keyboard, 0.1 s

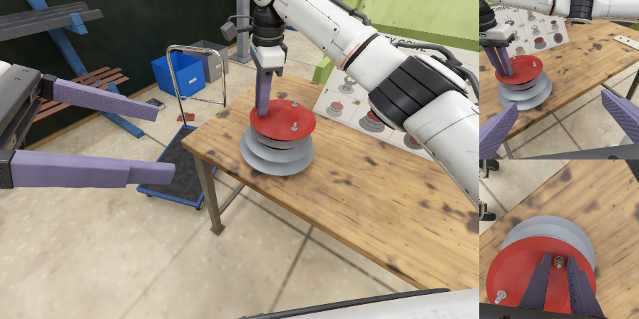R 60 319 465, 1 100 0, -15 0 99, 24. L -114 177 189, 79 52 31, 41 -8 -91, 128. Base. Camera 474, 0 76 65, 100 0 0

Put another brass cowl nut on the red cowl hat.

R> r1 q12
